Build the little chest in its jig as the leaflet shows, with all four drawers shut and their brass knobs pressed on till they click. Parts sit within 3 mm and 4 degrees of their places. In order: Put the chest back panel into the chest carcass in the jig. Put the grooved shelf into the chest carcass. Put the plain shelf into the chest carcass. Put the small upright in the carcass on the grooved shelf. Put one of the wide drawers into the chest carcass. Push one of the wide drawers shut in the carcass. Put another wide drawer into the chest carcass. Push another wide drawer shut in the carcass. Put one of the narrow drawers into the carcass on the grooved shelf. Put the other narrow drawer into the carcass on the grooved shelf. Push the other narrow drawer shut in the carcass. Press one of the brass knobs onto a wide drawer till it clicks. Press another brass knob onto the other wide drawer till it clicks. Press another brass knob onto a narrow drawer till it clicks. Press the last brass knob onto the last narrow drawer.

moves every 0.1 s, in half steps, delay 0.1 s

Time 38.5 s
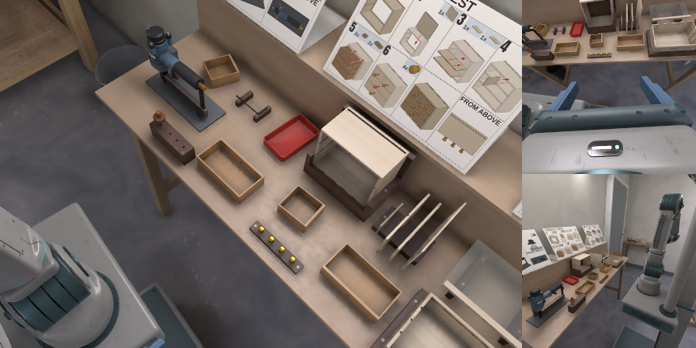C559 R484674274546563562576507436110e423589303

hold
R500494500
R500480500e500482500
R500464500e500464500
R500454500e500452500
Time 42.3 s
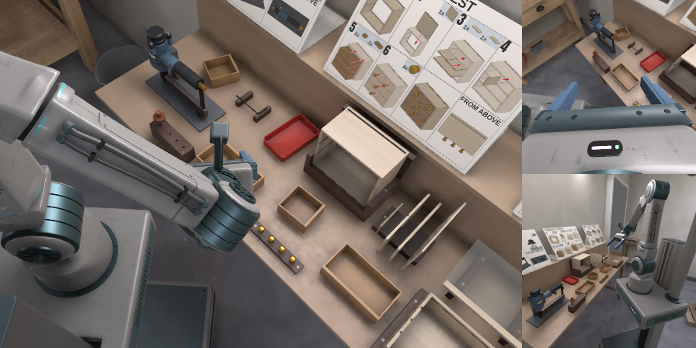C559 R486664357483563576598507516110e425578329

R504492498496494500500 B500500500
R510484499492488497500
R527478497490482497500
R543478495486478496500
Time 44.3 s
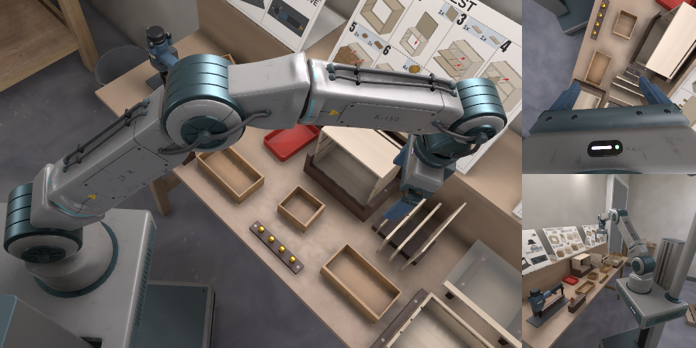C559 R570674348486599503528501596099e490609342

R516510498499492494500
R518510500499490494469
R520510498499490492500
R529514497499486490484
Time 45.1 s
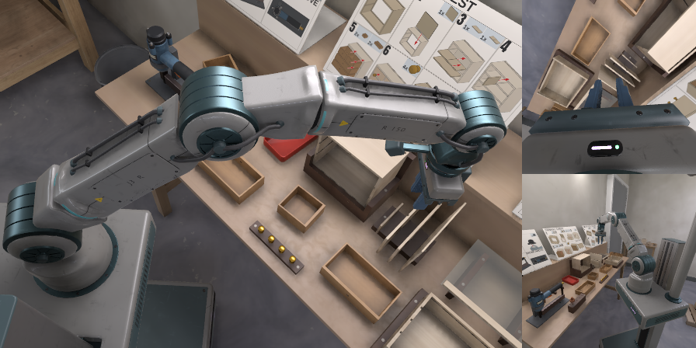C559 R587684347507600501496499600024e496616342

R600588506513432457500
R594592509519430456500
R579590512523434458500
R563582512522440464500
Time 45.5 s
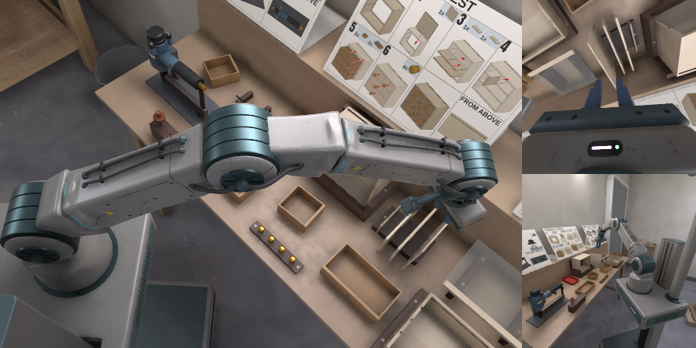C559 R605703349529593521450496586024e503626332

R541564509519456476500
R523544507512474485500
R509524505507488493500
R502510502
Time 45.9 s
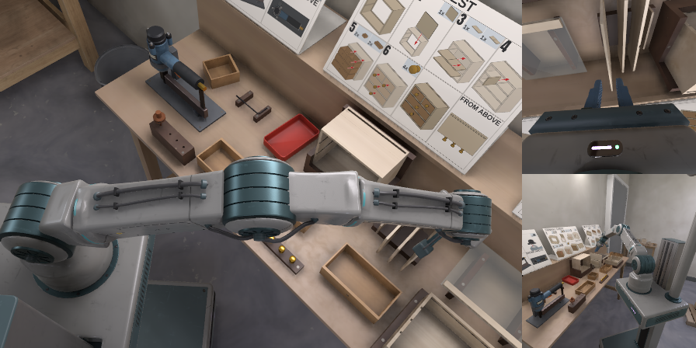C559 R611712350533587536432496573024e508635324

hold
hold
hold
R498516502
R496530502500498500496
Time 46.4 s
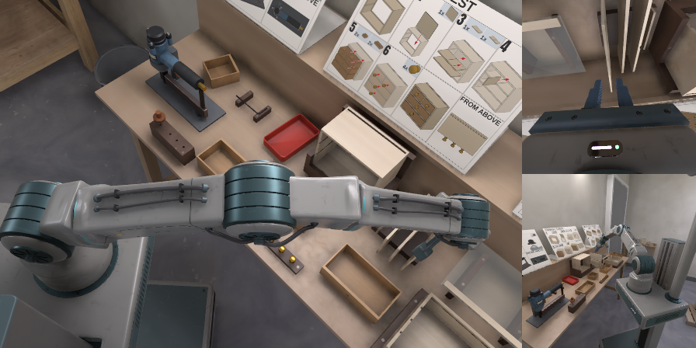C559 R611713351534587537431496573024e508636323

R494538501
R498534500
R498522500
hold
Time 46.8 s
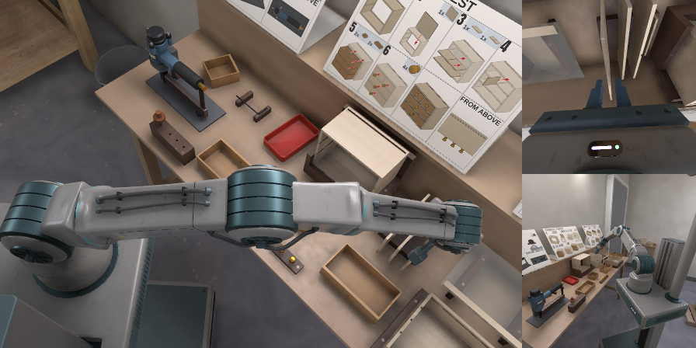C559 R611719351533587537431495572020e509638322

hold
hold
hold
hold
R500500500500500500480
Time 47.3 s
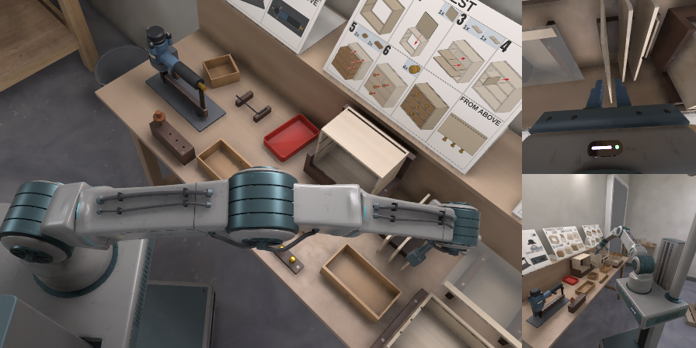C559 R611721351533587537431496572020e509639322

hold
hold
hold
R500492502
R500480502
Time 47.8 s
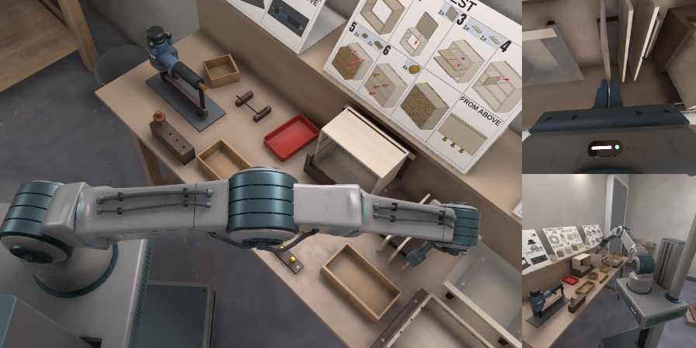C559 R611721351533587537431495572003e509639322

R500470500
R498468500
R498476500
hold
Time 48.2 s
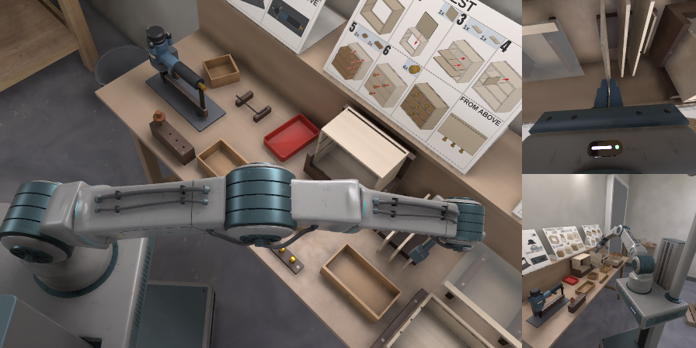C559 R611716351533587537431496572003e508636323

R500496500
hold
hold
R498478496500506504500
R497452490499512508500
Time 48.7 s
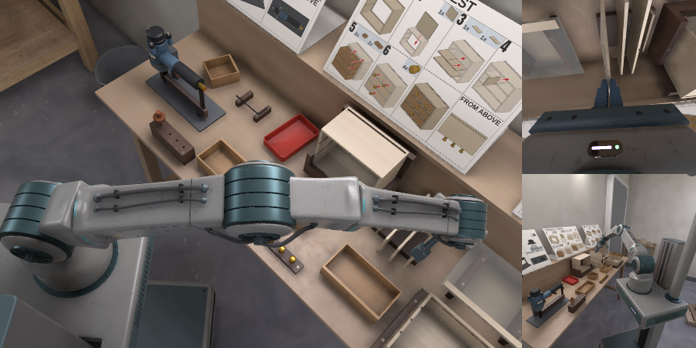C559 R611714351533587537431496572003e508636323

R494420483497522512500
R488400480495532511500
R483384490493542509500
R476384501493550505500
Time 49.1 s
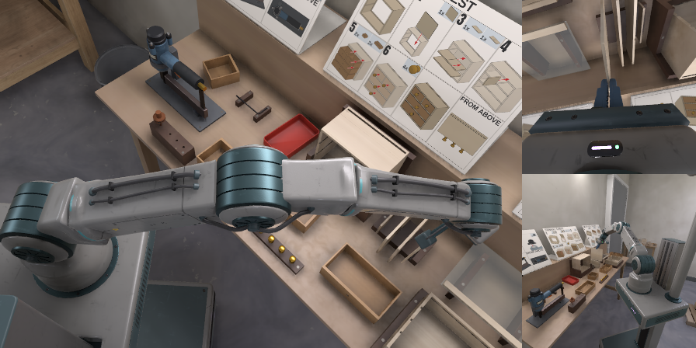C559 R610700348532589531443493582003e505629326

R469390522493554505500
R463398544495554509500
R458412565499552510500
R454428581499550510500
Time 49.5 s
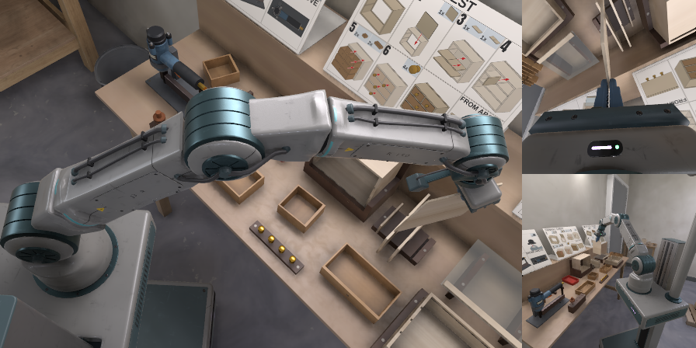C559 R603675353536592513480494598003e493612341

R451444593499548508500
R450456601497546506500
R451470605496546503500
R453482607496544502500
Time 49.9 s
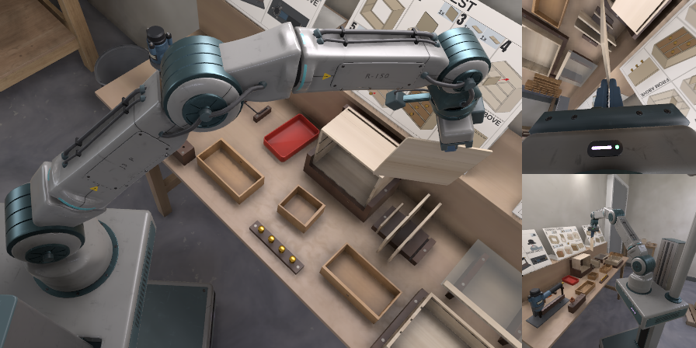C559 R594665369534594501510495599003e488609353

R455494607494544499500
R455504605490546497500
R456516601487550494500
R459526592483552492500
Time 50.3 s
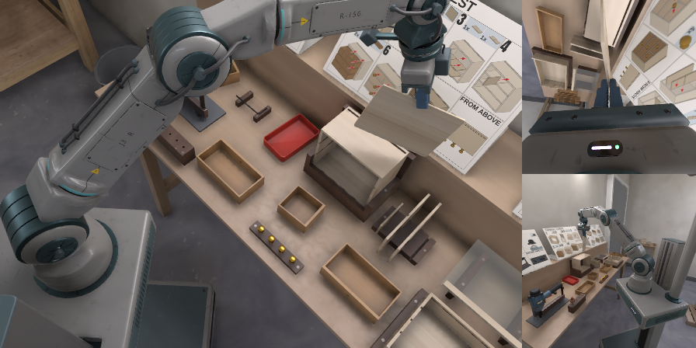C559 R584663393533593484544500590003e483615374

R470532569485546490500
R481532544490536487500
R492528519495524487500
R495522507499514490500
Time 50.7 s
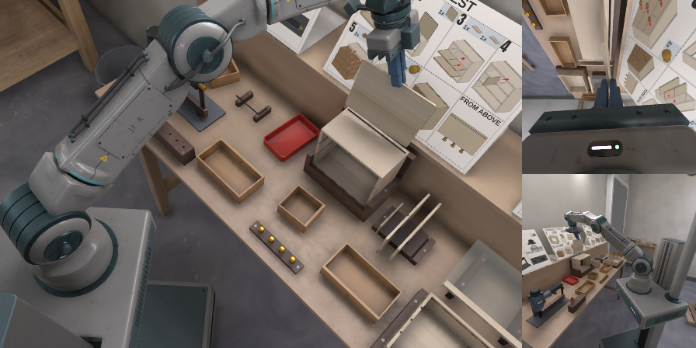C559 R579670406532588466569503572003e482624385

R498514504
R500506502500502498500
R500500500500502500500
hold
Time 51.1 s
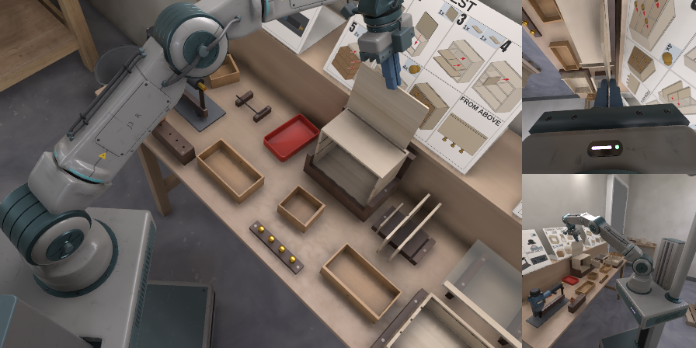C559 R579672407534587464572501569003e481624386

hold
hold
R500502496
R503506494498500498500
hold
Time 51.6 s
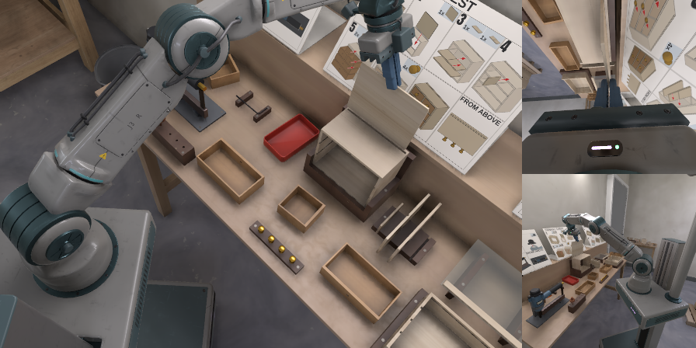C559 R579672406533587464572501569003e481624386

hold
R500500500
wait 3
R498500500
R498502500
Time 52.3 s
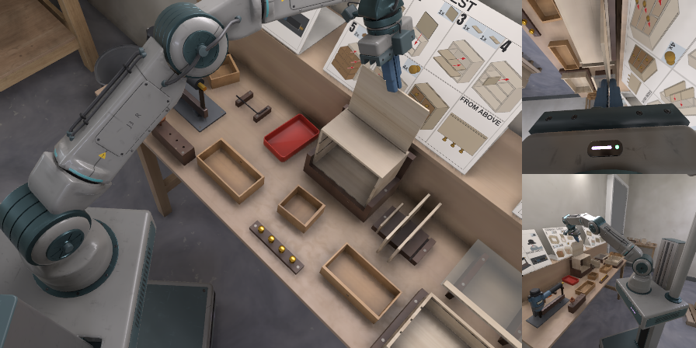C559 R579673406534586463573501569003e481624387

R498506502500502498500
R500508502
R500510500
R500510498
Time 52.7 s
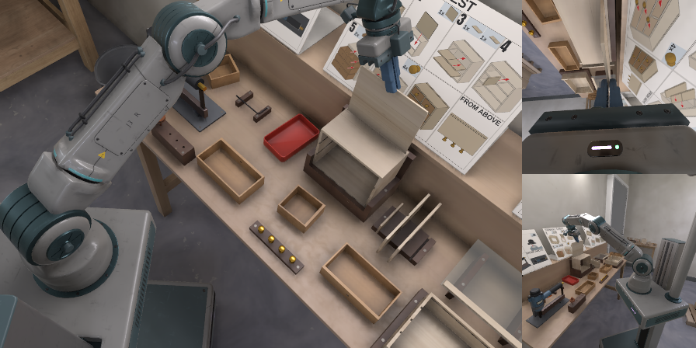C559 R579674406535586463573500568003e480624387

R500508500
R498504500
hold
hold
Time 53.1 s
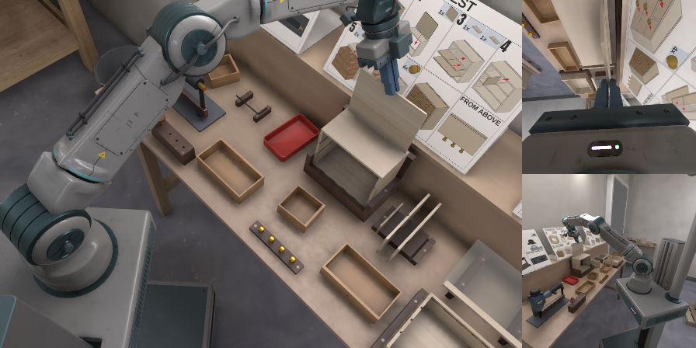C559 R579676406535586463573500568003e480624387

hold
R500522500e504502497
R500546500
R500566500
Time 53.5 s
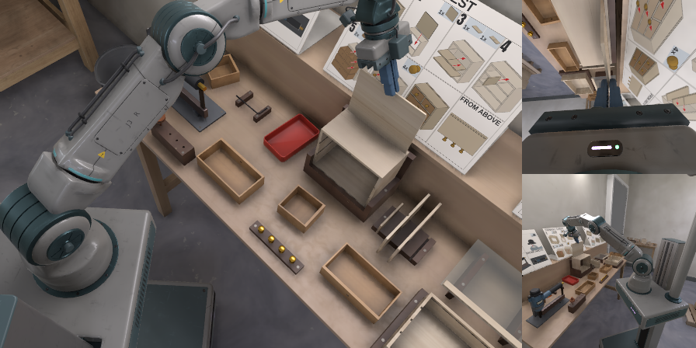C559 R579679406535586463573500568003e481625387

R500570502
R500574502
R500574500
R500572500
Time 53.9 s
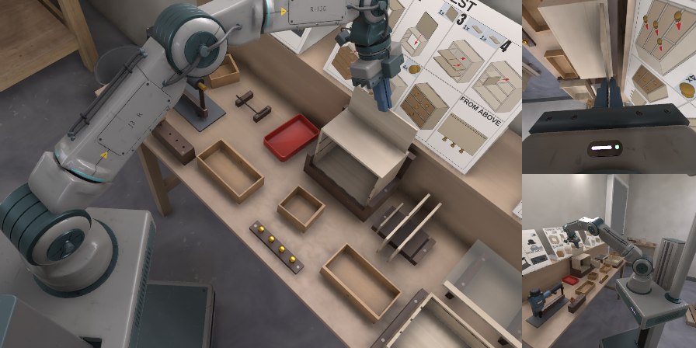C559 R579693406535586463573500568003e481628390

R500566500
R500556500
R500540500
R498522500
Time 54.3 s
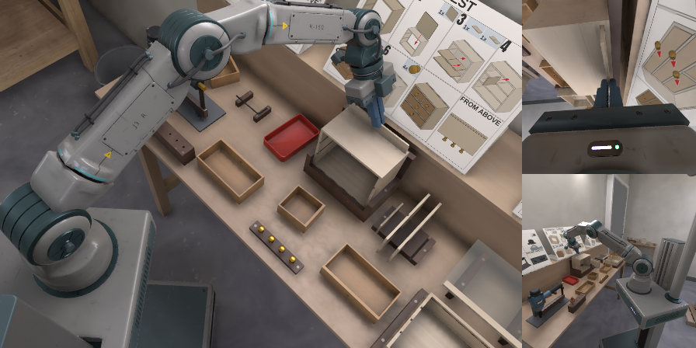C559 R579705406535586463573500568003e482631391

hold
hold
R500498500
hold
R500500500500500500513
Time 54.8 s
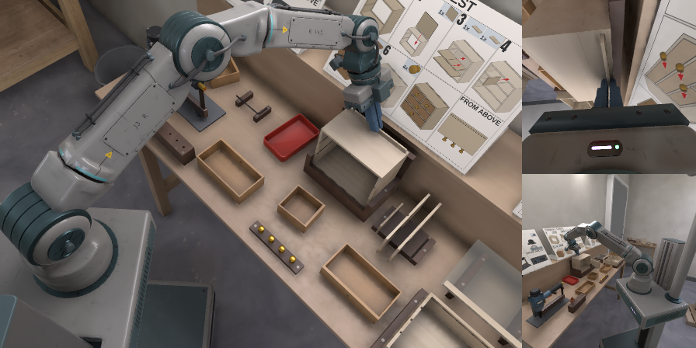C559 R579707406535586463573500568003e482632392

hold
hold
hold
R500490500
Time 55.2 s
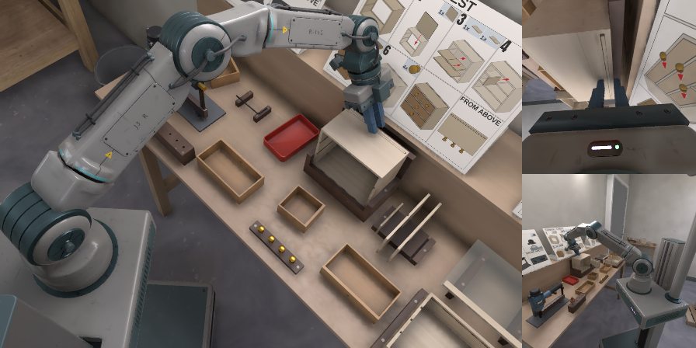C559 R579707406535586463573500568016e482632392

R500476500
R500464500
R500462500
R500472500
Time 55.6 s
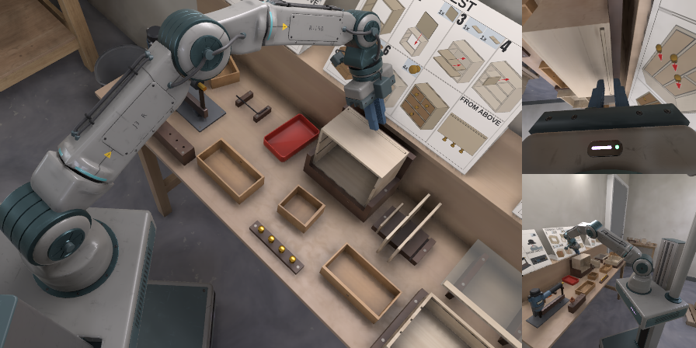C559 R579703406535586463573500568016e482631391

hold
hold
hold
R500492496
